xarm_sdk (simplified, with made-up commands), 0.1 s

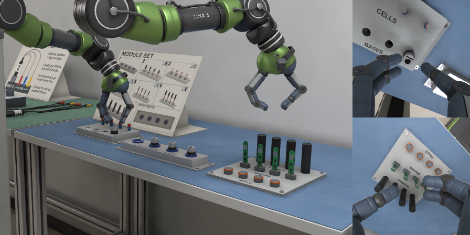R 471 -396 183, 0 0 -100, -71 71 0, 32, tips 0 -25 129, 12 24 131, -12 24 131. L 478 188 74, 1 0 -100, 43 -90 1, 29, tips 0 24 145, 12 -23 147, -12 -22 147. Base. Camera -533 -1002 388, 72 66 -20, 68 -73 2
right.set_servo_cartesian([471.2, -396.3, 183.3, -179.8, 0.1, -135.1])
right.set_gripper_position(219)
right.move_thumb(0.0, -25.5, 129.0)
right.move_index(11.5, 24.1, 130.7)
right.move_middle(-11.5, 24.1, 130.7)
left.set_servo_cartesian([477.7, 187.6, 74.0, 179.7, -0.3, 25.5])
left.set_gripper_position(198)
left.move_thumb(0.0, 23.9, 145.4)
left.move_index(11.5, -22.7, 146.8)
left.move_middle(-11.5, -22.5, 146.8)
base.move(0.0, 0.0, 0.0)

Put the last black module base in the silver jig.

right.set_servo_cartesian([471.2, -396.5, 183.1, -179.9, 0.1, -135.1])
right.set_gripper_position(220)
right.move_index(11.5, 24.7, 130.6)
right.move_middle(-11.5, 24.7, 130.6)
left.set_servo_cartesian([477.4, 191.0, 71.2, 180.0, -0.3, 25.5])
left.move_index(11.5, -22.8, 146.7)
left.move_middle(-11.5, -23.0, 146.7)
base.move(0.1, 0.1, 0.0)
